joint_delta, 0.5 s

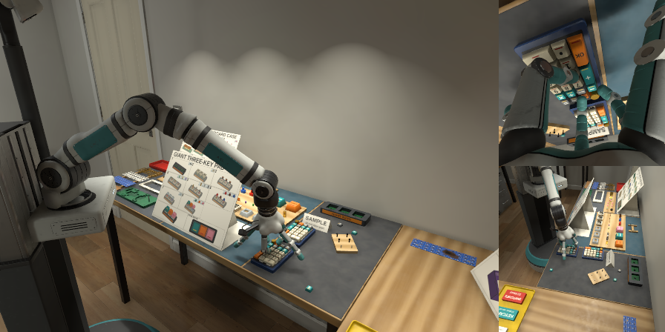R joints 23 52 76 14 50 -85, 684 -214 38, 12 14 -98, 58 79 19, 43, tips 0 -21 140, 111 -35 131, 20 28 147, -20 27 147, -113 -37 129. Torso joints 668. Base. Camera 388 -1035 644, 25 91 -34, 96 -27 -2

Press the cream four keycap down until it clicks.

R500508502511498492520t500468511i503499497m500500500r500500500l499500500 T498 B500500500
